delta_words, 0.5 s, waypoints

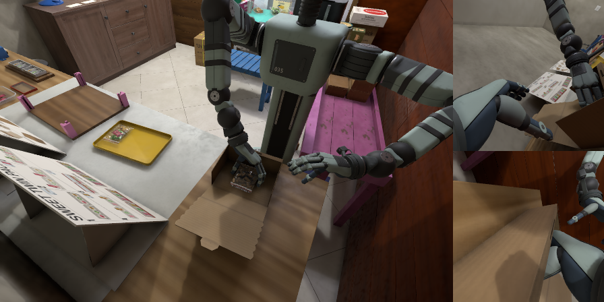R 83 565 423, -17 90 -39, 92 0 -40, 81, tips 13 -8 104, 18 87 105, 3 86 106, -11 87 103. L 204 440 342, -78 62 -9, 61 79 7, 80, tips 12 7 104, 18 -86 105, 3 -85 105, -10 -86 103. Base. Camera 1380, 2 73 69, 100 -3 0

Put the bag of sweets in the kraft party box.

R right 1 up 100 away 1t500499500i500501500m500500500r500499500 L close 1t500500500m500500500r500500500 B500500500
